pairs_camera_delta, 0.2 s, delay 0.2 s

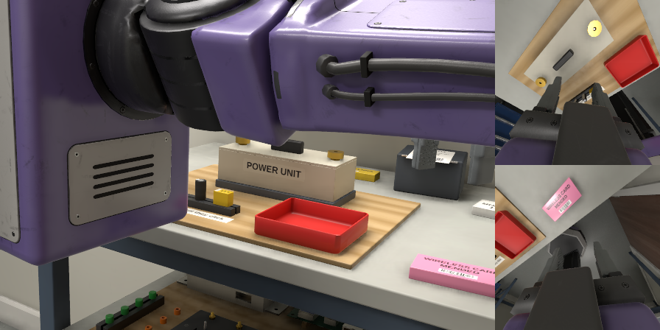R 213 -1 595, -5 97 22, 55 21 -81, 60. L 53 -99 949, -4 97 23, 10 23 -97, 60. Base. Camera 288, 5 -97 -23

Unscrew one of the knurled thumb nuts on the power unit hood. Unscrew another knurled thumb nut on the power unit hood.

R: position x=-21 y=-26 z=+114 rotation rx=-1.0 ry=+28.7 rz=+6.4 | L: position x=-24 y=-3 z=+36 rotation rx=-2.3 ry=+53.7 rz=+13.1 | base forward=+0 left=+0 turn_left=+0.0
